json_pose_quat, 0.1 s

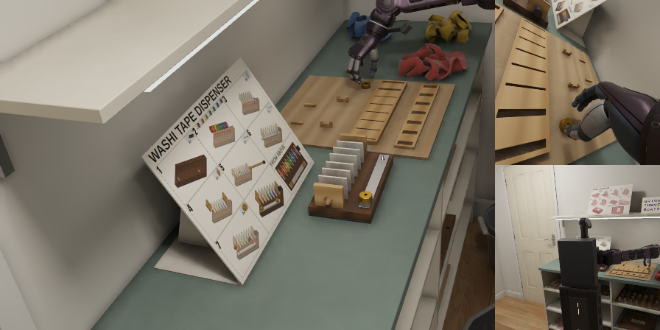R 515 -406 46, 0 0 -100, 74 68 0, 34, tips 12 16 104, 20 62 106, 6 63 105, -8 33 55, -18 33 50. Base. Camera 306 1163 785, 30 -79 -53, -95 -27 -14
{"arm": {"position": [0.515, -0.406, 0.046], "rotation": [0.000, -0.402, -0.916, -0.002], "gripper": 0.034, "thumb": [0.012, 0.016, 0.104], "index": [0.020, 0.062, 0.106], "middle": [0.006, 0.063, 0.105], "ring": [-0.008, 0.033, 0.055], "little": [-0.018, 0.033, 0.050]}, "base": [0.000, 0.000, 0.000]}

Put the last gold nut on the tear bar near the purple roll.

{"arm": {"position": [0.515, -0.408, 0.043], "rotation": [-0.001, -0.400, -0.916, -0.001], "thumb": [0.013, 0.016, 0.105], "index": [0.020, 0.063, 0.106], "middle": [0.005, 0.063, 0.105], "ring": [-0.008, 0.034, 0.055]}}
